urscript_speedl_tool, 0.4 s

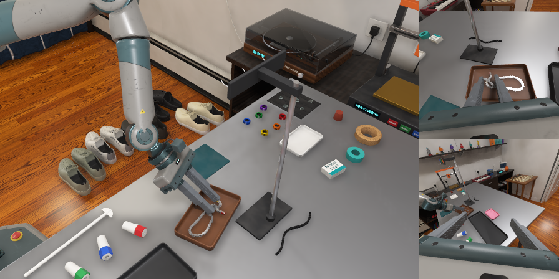R -343 568 262, 88 43 20, 8 28 -96, 128. L 12 807 631, 67 70 -24, -34 0 -94, 32. Camera 838, 1 68 74, 100 -1 0

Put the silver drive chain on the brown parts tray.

speedl(in_tool([0.000, 0.000, 0.000, 0.00, 0.00, 0.00]), a=5) # right
rq_move(0) # right
speedl(in_tool([0.004, -0.001, -0.029, 0.00, 0.00, 0.00]), a=5) # left
rq_move(192) # left
